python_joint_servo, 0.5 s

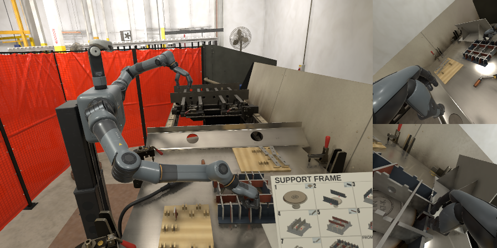R joints 24 59 -38 77 27 -41 57, 661 -478 83, 13 -5 -99, 92 -36 14, 2, tips 24 36 123, 25 64 124, 6 44 74, -13 40 66. L joints 74 101 -44 126 103 -69 28, 515 240 485, 0 -1 -100, -92 39 0, 45, tips 17 -16 123, 26 -78 125, 6 -77 125, -15 -78 121. Torso joints 867. Base. Camera 315 -1128 714, 14 93 -34, 98 -17 -5
right.servo_j([0.413, 1.025, -0.663, 1.346, 0.464, -0.709, 1.003])
right.gripper.move(0.002)
right.move_thumb(0.024, 0.036, 0.123)
right.move_index(0.025, 0.064, 0.124)
right.move_middle(0.006, 0.044, 0.074)
right.move_ring(-0.013, 0.040, 0.066)
left.servo_j([1.291, 1.756, -0.773, 2.193, 1.792, -1.201, 0.489])
left.gripper.move(0.045)
left.move_thumb(0.017, -0.016, 0.123)
left.move_index(0.026, -0.078, 0.125)
left.move_middle(0.006, -0.077, 0.125)
left.move_ring(-0.015, -0.078, 0.121)
torso.move(0.867)
base.move(0.000, 0.000, 0.000)

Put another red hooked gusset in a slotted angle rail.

right.servo_j([0.381, 1.176, -0.606, 1.527, 0.625, -0.759, 0.904])
right.gripper.move(0.007)
right.move_thumb(0.023, 0.031, 0.124)
right.move_index(0.025, 0.062, 0.124)
right.move_middle(0.006, 0.044, 0.075)
left.servo_j([1.292, 1.754, -0.773, 2.194, 1.790, -1.203, 0.492])
left.move_index(0.027, -0.078, 0.125)
left.move_ring(-0.015, -0.078, 0.120)
